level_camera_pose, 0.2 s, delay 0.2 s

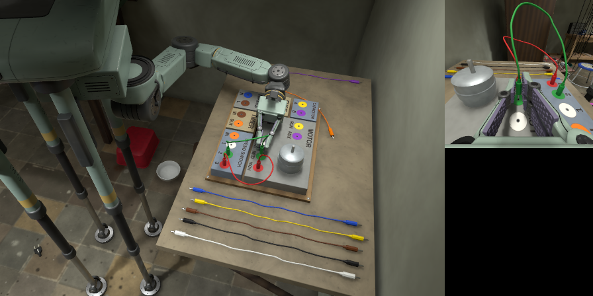R 117 752 669, -26 23 -94, -96 -3 26, 11. Base. Camera 845, 0 76 65, 100 0 0
R529688417474523406404497526011 B500500500

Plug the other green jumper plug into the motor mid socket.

R529690417474523406403497526000
